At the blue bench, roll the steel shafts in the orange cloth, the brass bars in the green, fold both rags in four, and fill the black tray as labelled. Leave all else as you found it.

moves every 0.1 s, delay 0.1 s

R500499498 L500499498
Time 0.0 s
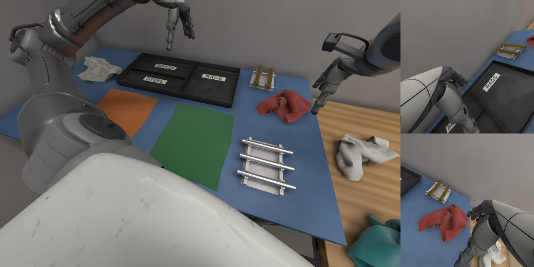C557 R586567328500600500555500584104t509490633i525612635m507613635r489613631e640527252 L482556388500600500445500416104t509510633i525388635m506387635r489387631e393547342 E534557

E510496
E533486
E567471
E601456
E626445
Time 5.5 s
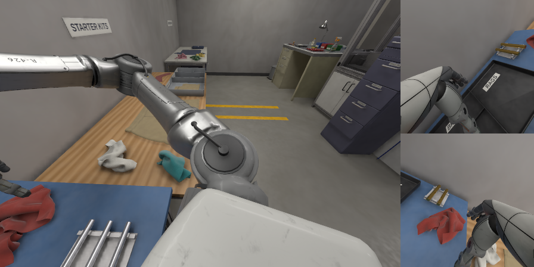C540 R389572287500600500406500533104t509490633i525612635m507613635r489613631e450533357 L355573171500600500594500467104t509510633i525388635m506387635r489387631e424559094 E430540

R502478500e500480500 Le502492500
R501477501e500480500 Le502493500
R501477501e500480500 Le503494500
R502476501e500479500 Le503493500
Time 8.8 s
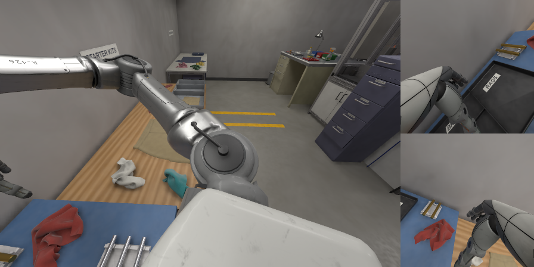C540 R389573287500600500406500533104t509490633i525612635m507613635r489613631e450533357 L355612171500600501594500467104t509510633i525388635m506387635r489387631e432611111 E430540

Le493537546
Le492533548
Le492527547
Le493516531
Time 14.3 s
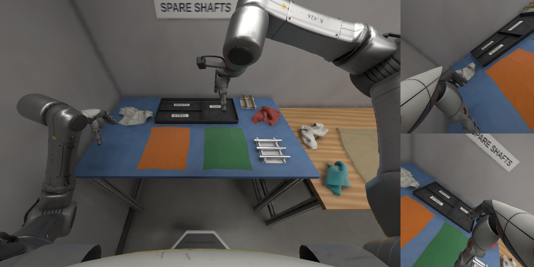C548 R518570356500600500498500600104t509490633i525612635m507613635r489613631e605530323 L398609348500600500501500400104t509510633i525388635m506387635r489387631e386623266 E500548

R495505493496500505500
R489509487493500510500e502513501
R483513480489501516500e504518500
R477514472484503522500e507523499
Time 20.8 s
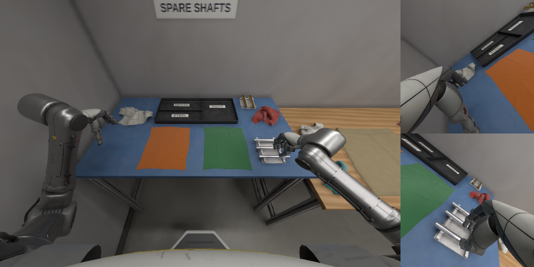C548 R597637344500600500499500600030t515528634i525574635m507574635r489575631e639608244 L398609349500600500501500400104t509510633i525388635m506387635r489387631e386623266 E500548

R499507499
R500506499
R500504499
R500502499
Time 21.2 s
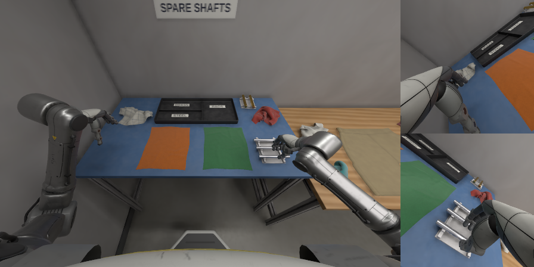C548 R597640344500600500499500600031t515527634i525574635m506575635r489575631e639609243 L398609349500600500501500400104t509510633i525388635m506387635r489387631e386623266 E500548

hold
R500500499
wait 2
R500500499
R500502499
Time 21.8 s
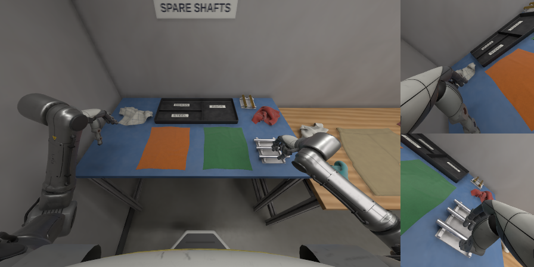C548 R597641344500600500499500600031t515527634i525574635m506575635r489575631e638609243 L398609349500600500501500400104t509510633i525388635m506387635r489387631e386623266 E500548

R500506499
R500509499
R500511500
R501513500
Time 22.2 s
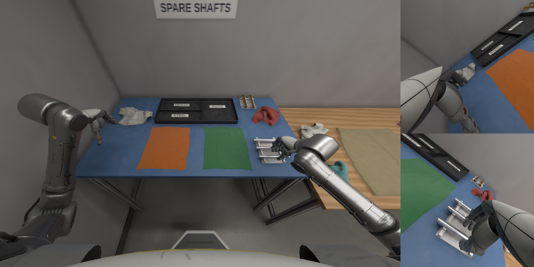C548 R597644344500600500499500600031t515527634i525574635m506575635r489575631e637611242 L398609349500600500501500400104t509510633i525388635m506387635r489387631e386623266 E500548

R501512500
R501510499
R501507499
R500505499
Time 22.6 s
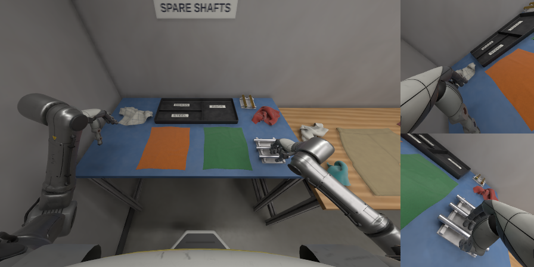C548 R597649345500600500499500600031t515527634i525574635m506575635r489575631e636613241 L398609349500600500501500400104t509510633i525388635m506387635r489387631e386623266 E500548

hold
hold
hold
R500499499t500503500i500498500m500497500r500496500
Rt501504500i500496500m500495500r500495500
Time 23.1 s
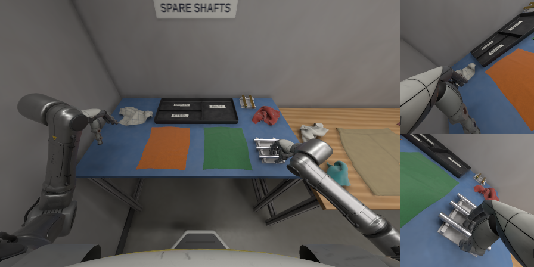C548 R597650345500600500499500600031t515527634i525574635m506575635r489575631e636613240 L398609349500600500501500400104t509510633i525388635m506387635r489387631e386623266 E500548

Rt501504500r500495500
Rt501504500i500496500m500495500r500495500
Ri500496500m500495500r500495500
Rt500503500i500496500m500495500r500495500
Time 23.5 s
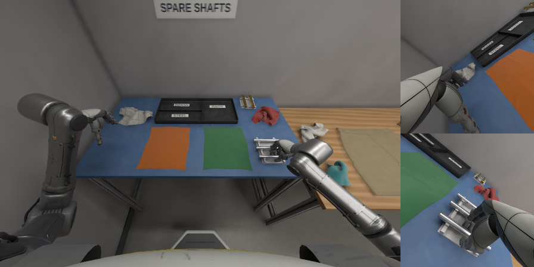C548 R597650345500600500499500600022t515531634i525570635m506569635r489569631e636613240 L398609349500600500501500400104t509510633i525388635m506387635r489387631e386623266 E500548

Rt501503500i500496500m500500499r500499500
Rt501504500i500495500m500501499r500501500
Ri500501500m500501500
Rt501503500
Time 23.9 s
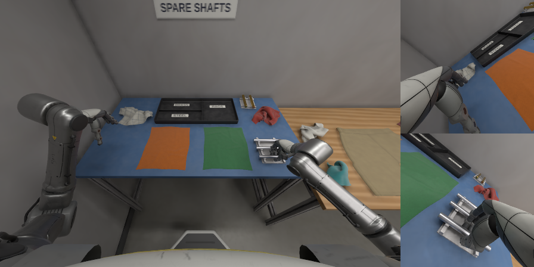C548 R597650345500600500499500600015t516536634i525566636m506568635r489568632e636613240 L398609349500600500501500400104t509510633i525388635m506387635r489387631e386623266 E500548

Rt501503500
Rt501503501
Rt500499500i500499500r500499499
Rt501509497i499493498m500496498r500497499
Rt502519492i498488496m500493497r500496499
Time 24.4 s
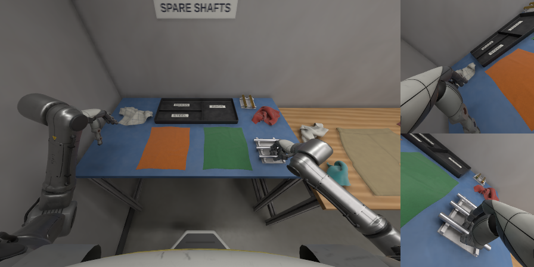C548 R597650345500600500499500600014t516538635i525568636m506568636r489568631e636613240 L398609349500600500501500400104t509510633i525388635m506387635r489387631e386623266 E500548

Rt503526488i498484494m500491496r500496499
Rt502525489m500492497r500496499
Rt502524490
Rt502523490r500495498
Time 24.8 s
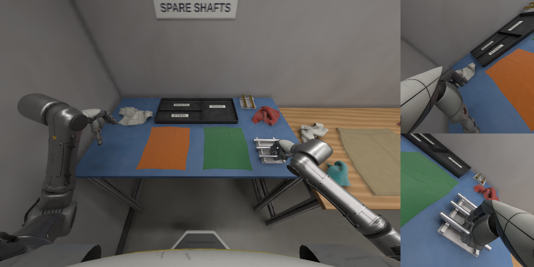C548 R597650345500600500499500600010t517541633i525566635m507567635r489567631e636613240 L398609349500600500501500400104t509510633i525388635m506387635r489387631e386623266 E500548

Rt502523490
Rt502523490
Rt502524490r500496499
Rt502524490
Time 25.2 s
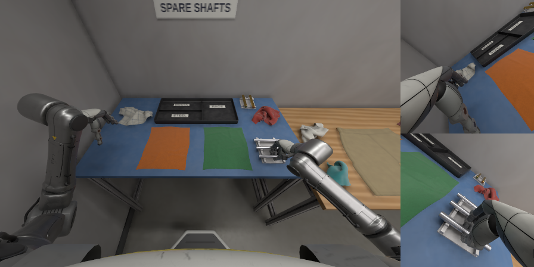C548 R597650345500600500499500600010t517541633i525566635m507567635r489567631e636613240 L398609349500600500501500400104t509510633i525388635m506387635r489387631e386623266 E500548

Rt502523490
Rt502523490
Rt502523490
Rt502523490
R500498499t501523490
R500496499t501523490
R500493499t501523490r500495498
R499490499t501523490
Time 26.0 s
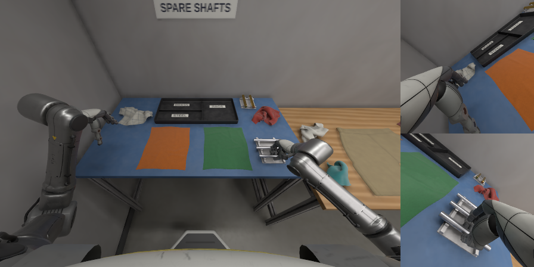C548 R597649345500600500499500600010t517541633i525566635m507567635r489567631e636613240 L398609349500600500501500400104t509510633i525388635m506387635r489387631e386623266 E500548

R499488499t501523490
R500486499t501523490r500497499
R500484499t501523490
R500485499t501523490
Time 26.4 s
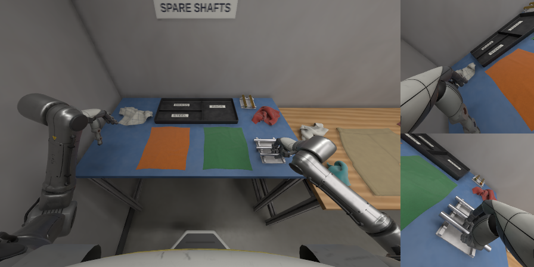C548 R597644345500600500499500600010t517541633i525566635m507566635r489567631e637611242 L398609349500600500501500400104t509510633i525388635m506387635r489387631e386623266 E500548

R500489499t501523490
R500492499t501523490
Rt501523490r500496499
Rt501523490
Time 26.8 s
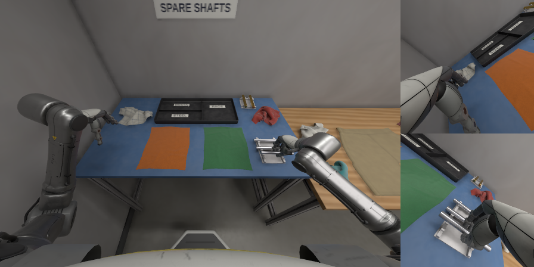C548 R597641345500600500500500600010t517541633i525566635m507566635r489567631e638609243 L398609349500600500501500400104t509510633i525388635m506387635r489387631e386623266 E500548

Rt501523490
Rt501523490
Rt501523490
R497497500t501523491
R492495501t501523491
R483493503t501523490
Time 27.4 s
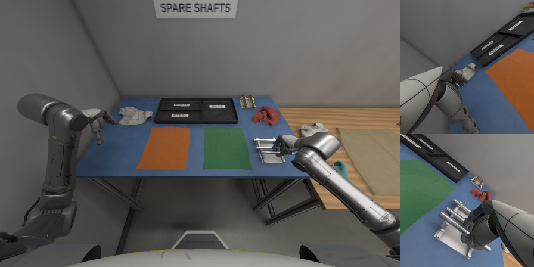C548 R596640345500600500499500600010t517540633i525566635m507566635r489566631e638610244 L398609349500600500501500400104t509510633i525388635m506387635r489387631e386623266 E500548

R473492505t501523490
R463491508t501523490
R455491508t500523491
R449492507t500523491
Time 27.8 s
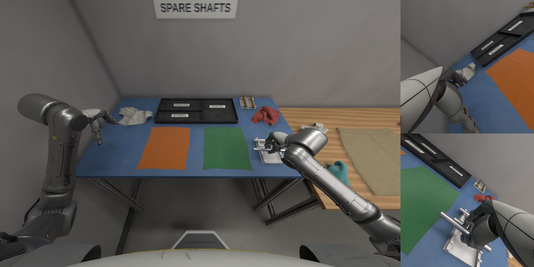C548 R582638348500600500500500600010t517540633i525566635m507566635r489566631e632615254 L398609349500600500501500400104t509510633i525388635m506387635r489387631e386623266 E500548

R448495505t500523491
R447498504500499500500t500523490
R448499503t500523490
R447500503t500523490
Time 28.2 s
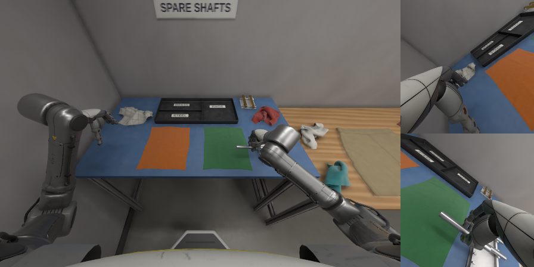C548 R561637350501600500499500600010t517540633i525566635m507566635r489566631e619622268 L398609348500600500501500400104t509510633i525388635m506387635r489387631e386623266 E500548

R447500503500499501500t500523490
R448500503t500523491r500496498
R448500503t500523491
R448500502t500523491e460506527
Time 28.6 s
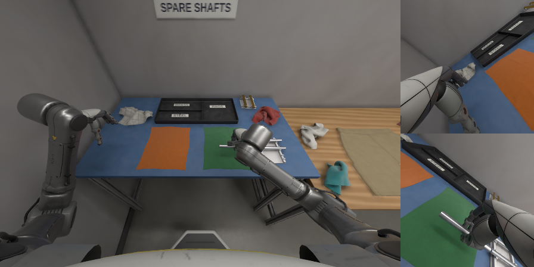C548 R539638351500600500498500600010t517540634i525566635m507566635r489566630e603627279 L398609348500600500501500400104t509510633i525388635m506387635r489387631e386623266 E500548

R448500502t500523490r500497499e460504526
R448500503t500523490e459503524
R448500503t500523490e458502522
R449500503500499500500t500523490
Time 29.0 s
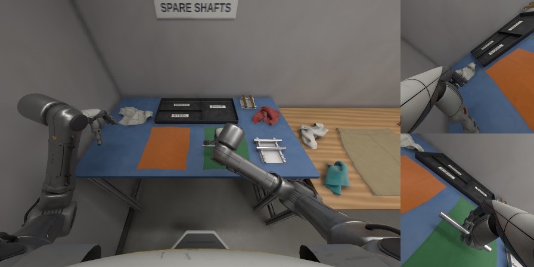C548 R520638352500600500498500600010t517540633i525566635m507566635r489566631e591629286 L398609348500600500501500400104t509510633i525388635m506387635r489387631e386623266 E500548

R449500502t500523491
R449499502t500523491
R448499502t500523491e464490521
R448500503501499501500t500523490e473479531
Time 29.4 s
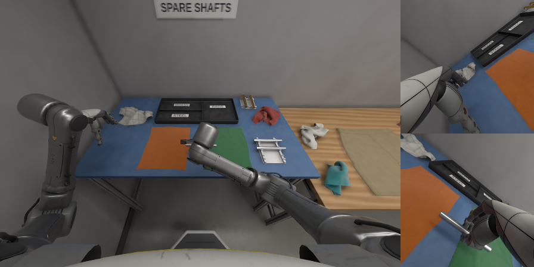C548 R496639353501600499498501600010t517540634i525566635m507566635r489566631e569627296 L398609348500600500501500400104t509510633i525388635m506387635r489387631e387623266 E500548

R449500503t500523490e479470538
R450500503t500523490e477465539
R450499503t500523490e470468531
R452501502t499523491e464479517
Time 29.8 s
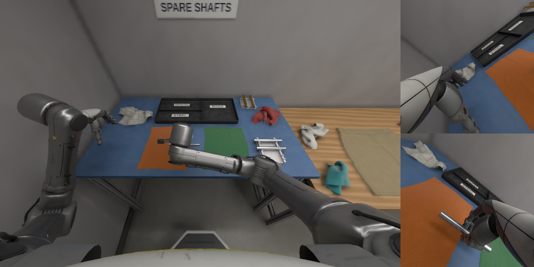C548 R475640355501600500497500600010t517540633i525566635m507566635r489566631e558615309 L398609348500600500501500400104t509510633i525388635m506387635r489387631e387623266 E500548

R455503501t499523491e461488506
R460507500t499523491e464493501
R466510501t499523490
R473513500t499523490e476494499
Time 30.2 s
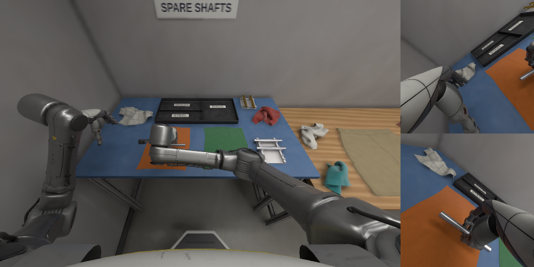C548 R457643355501600500497500600010t517540634i525566635m507566635r489566631e544611310 L398609348500600500501500400104t509510633i525388635m506387635r489387631e387623266 E500548

R481513500t499523490e485490504
R488513499t499523491e493489507
R495512499t499523491e498493506
R500510499t499523491e501495504
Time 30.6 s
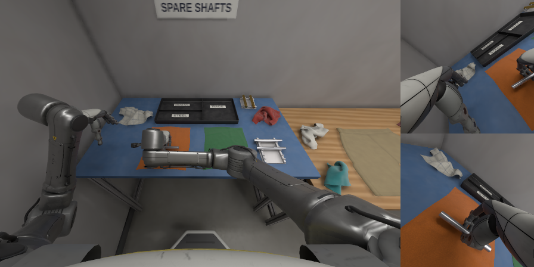C548 R451649355500600500497500600010t517540634i525566635m507566635r489566631e539608312 L398609348500600500501500400104t509510633i525388635m506387635r489387631e387623266 E500548

R502508499t499523490e502495504
R502505499t499523490e501496504
R501503499t499523490e500498502
R501501499t499523491
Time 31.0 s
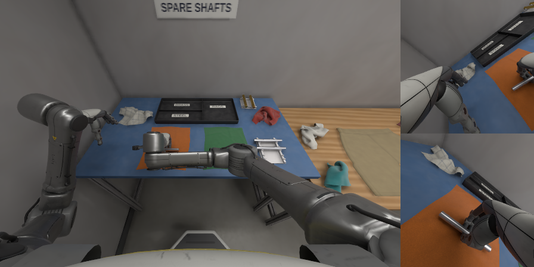C548 R451653355500600500497500600010t517540633i525566635m507566635r489566631e540607313 L398609348500600500501500400104t509510633i525388635m506387635r489387631e387623266 E500548

Rt499523491
Rt499523491
Rt499523490
Rt499523490
Rt499523490
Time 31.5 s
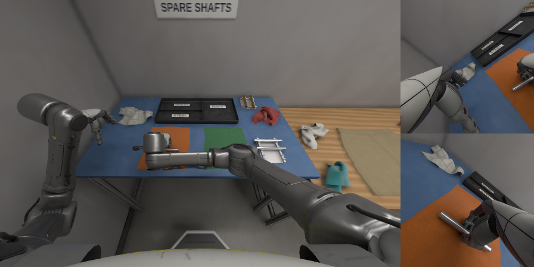C548 R451653355500600500497500600010t517540634i525566635m507566635r489566631e540607313 L398609348500600500501500400104t509510633i525388635m506387635r489387631e387623266 E500548

Rt499523491
R502498499t498523491
Rt498523491
Rt498523490m499494498
Rt498523490
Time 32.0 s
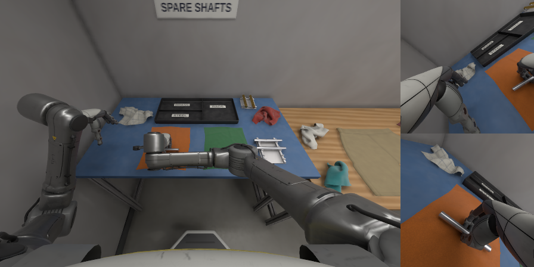C548 R451653355500600500497500600010t517540634i525566635m507566635r489566631e540607313 L398609348500600500501500400104t509510633i525388635m506387635r489387631e387623266 E500548

R501498499t498523490
R501499499t498517493i499489496m500495498
Rt499506498i500496499m500498499r500499500
Rt500499500i500501500m500501500r500501500
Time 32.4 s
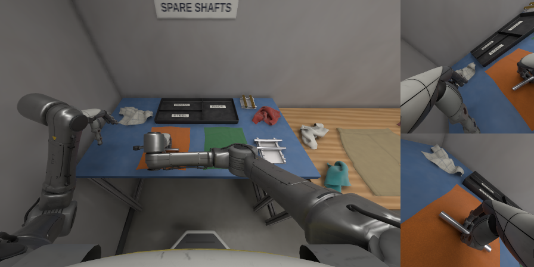C548 R451653355500600500497500600010t517540633i525566635m506566635r489566631e540607313 L398609348500600500501500400104t509510633i525388635m506387635r489387631e387623266 E500548

hold
Ri500501500m500501500r500501500
Rt500500499i500501500m500501500r500501500
Rt500498500i500503500m500503500r500504500
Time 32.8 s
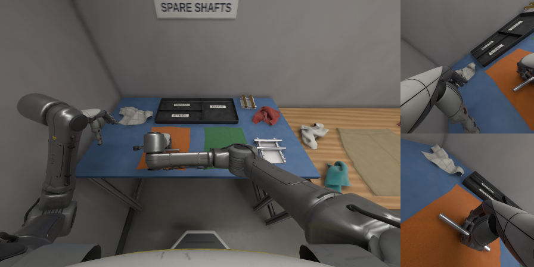C548 R451653355500600500497500600014t516538634i525568635m506568635r489567631e540607313 L398609348500600500501500400104t509510633i525388635m506387635r489387631e387623266 E500548

Rr500502500
Rt500498500m500501500
Rt499496500
Ri500499500r500501500
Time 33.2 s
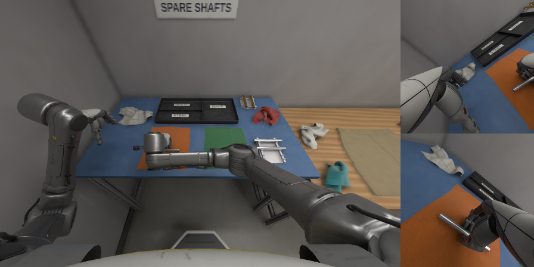C548 R451653356500600500497500600019t516535634i525571635m506570635r489570631e540607313 L398609348500600500501500400104t509510633i525388635m506387635r489387631e387623266 E500548

Rt499497501
hold
Rr500500501
Rt500499500
hold
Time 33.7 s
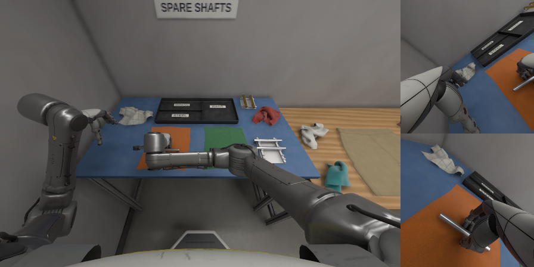C548 R451653356500600500497500600022t515531634i525570635m506570635r489570632e540607313 L398609348500600500501500400104t509510633i525388635m506387635r489387631e387623266 E500548

hold
R501496499
R501493499
R501488499
R501484499
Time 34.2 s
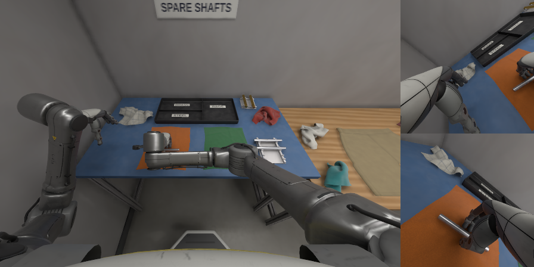C548 R451651356500600500497500600023t515531634i525570635m506570635r489570632e540606314 L398609348500600500501500400104t509510633i525388635m506387635r489387631e387623266 E500548

R501481499
R501481499
R501485499
R501490499
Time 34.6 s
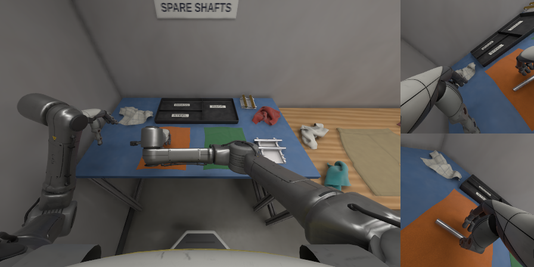C548 R451644356500600500497500600023t515531634i525570635m506570635r489570632e540605315 L398609348500600500501500400104t509510633i525388635m506387635r489387631e387623266 E500548

hold
hold
hold
R506498499t499497500i500504500m500504500r500504500
R513497499
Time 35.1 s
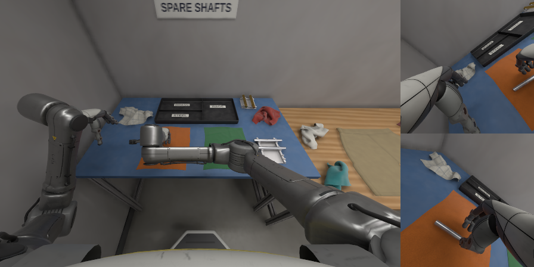C548 R451643356500600500497500600023t515531634i525570635m506570635r489570632e540604315 L398609348500600500501500400104t509510633i525388635m506387635r489387631e387623266 E500548

R523496499e520500504
R533495500e529501505
R542493500e537502504
R548492500e542504502
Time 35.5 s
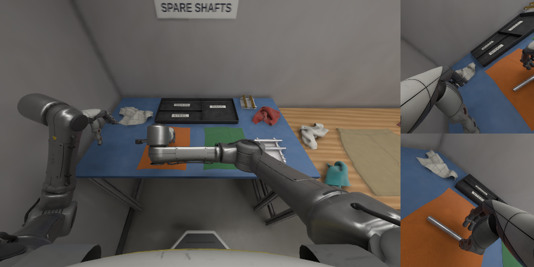C548 R462641356500600501497499600030t515528634i525574635m506574635r489574632e553605317 L398609348500600500501500400104t509510633i525388635m506387635r489387631e387623266 E500548

R551492500e545502500
R552493500
R552494500
R551495500
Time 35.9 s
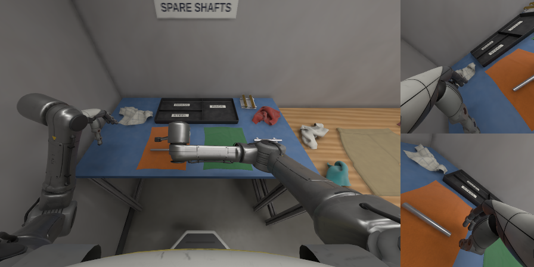C548 R479639356499600501497499600030t515528634i525574635m506574635r489574632e567606316 L398609348500600500501500400104t509510633i525388635m506387635r489387631e387623266 E500548

R551497499e546497492
R552498499e547495490
R553498499e547494487
R552499499e546494484
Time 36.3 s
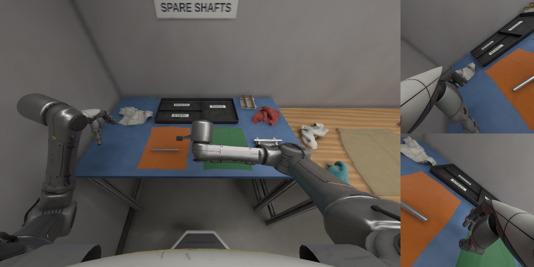C548 R502637357500600501497499600030t515528634i525574635m506574635r489574632e591605311 L398609348500600500501500400104t509510633i525388635m506387635r489387631e387623266 E500548

R552499499e545493482
R551500499499501499500e544491481
R551499499e543489479
R552499499500501500500e543487476
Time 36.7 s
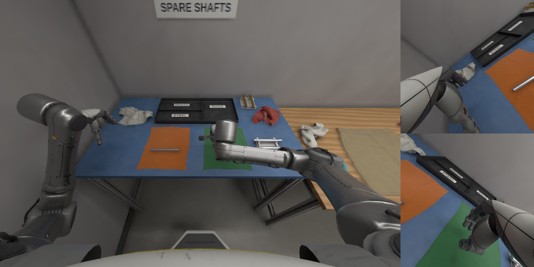C548 R523637357500600500497500600030t515528634i525574635m506574635r489574632e610602303 L398609348500600500501500400104t509510633i525388635m506387635r489387631e386623266 E500548

R552500499e542486474
R551499499e540484473
R551499499e538482472
R551499498e536479471
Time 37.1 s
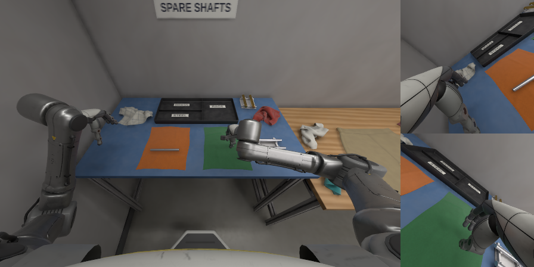C548 R541637358500600500498500600030t515528634i525574635m506574635r489574632e623597295 L398609348500600500501500400104t509510633i525388635m506387635r489387631e386623266 E500548

R551499499500501500500e533478471
R551499499e530476471
R551500499
R551499499
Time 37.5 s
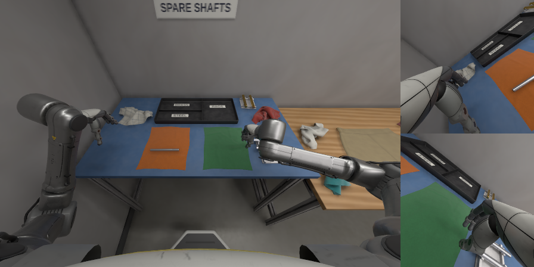C548 R565637358500600500498500600030t515528634i525574635m506574635r489574632e641586280 L398609348500600500501500400104t509510633i525388635m506387635r489387631e386623266 E500548

R550500499500501500500
R549501499
R544504499
R539508499
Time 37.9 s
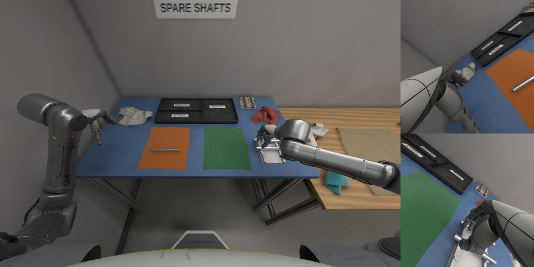C548 R582638358499600500499500600030t515528634i525574635m506574635r489574632e647578271 L398609348500600500501500400104t509510633i525388635m506387635r489387631e386623266 E500548

R530512498
R522514498
R513515499e500503497
R507515499e499505499
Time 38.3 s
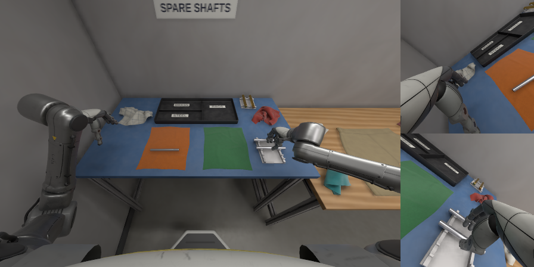C548 R596643358499600500499500600030t515528634i525574635m506574635r489574632e651574264 L398609349500600500501500400104t509510633i525388635m506387635r489387631e386623266 E500548

R502513499
R500512499
R499508499
R499505499
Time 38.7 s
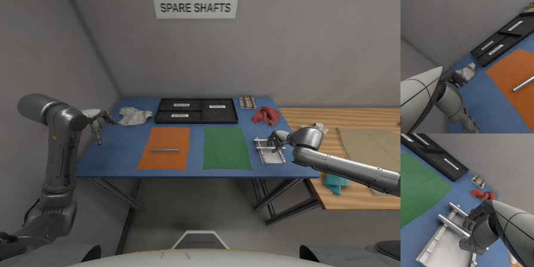C548 R598649358500600500499500600030t515528634i525574635m506574635r489574632e650577263 L398609348500600500501500400104t509510633i525388635m506387635r489387631e386623266 E500548

hold
hold
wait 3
R499499499
hold
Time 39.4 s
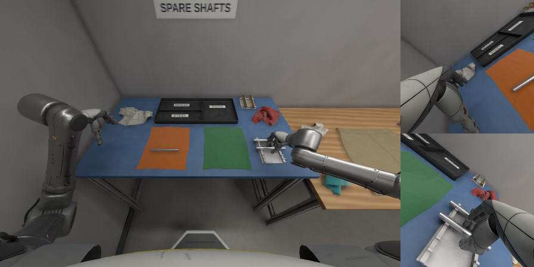C548 R597650358500600500499500600030t515528634i525574635m506574635r489574632e650578263 L398609348500600500501500400104t509510633i525388635m506387635r489387631e386623266 E500548

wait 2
Rt501505500i500497500m500497500r500496500
Rt501507500i500496500m500495500r500494500
Ri500496500r500494500
Rt501505500i500496500m500495500r500494500
Rt501504500i500496500m500495500r500494500
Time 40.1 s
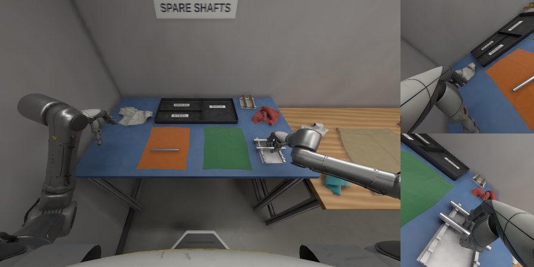C548 R597650358500600500499500600020t516534634i525570635m506570635r489569632e650578263 L398609348500600500501500400104t509510633i525388635m506387635r489387631e386623266 E500548

Rt501504500i500496500m500495500r500499499
Rt501504500i500495500m500501500
Rt500501500i500499500m500499500r500498499
Rt501510496i499495498m500496498r500498499
